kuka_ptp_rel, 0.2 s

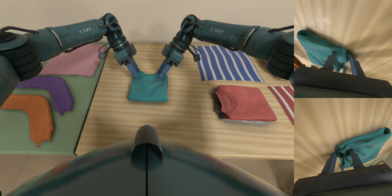R joints 86 19 -100 54 -55 74 -56, 558 -61 22, -20 47 -86, -97 4 25, 41. L joints 84 14 -96 47 -57 79 -61, 561 45 22, -24 -45 -86, 97 -4 -25, 41. Torso joints 307. Base. Head 0 52. Camera 104 0 428, 62 0 -79, 0 -100 0

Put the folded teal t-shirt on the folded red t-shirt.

R: PTP_REL {A1 -0.34, A2 -0.68, A3 0.20, A4 -1.59, A5 0.77, A6 1.60, A7 -0.19}
R: GRIP(37.3)
L: PTP_REL {A1 -0.20, A2 -0.39, A3 0.10, A4 -1.03, A5 0.53, A6 1.16, A7 -0.03}
L: GRIP(37.2)
